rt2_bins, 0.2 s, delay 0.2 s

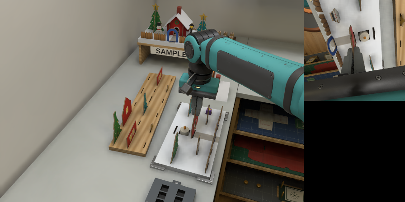R 413 -99 939, 0 0 -100, 87 50 0, 2. Camera -29 444 1497, 62 -51 -60, -64 -77 -1

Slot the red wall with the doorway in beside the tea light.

0 128 128 122 128 128 128 254
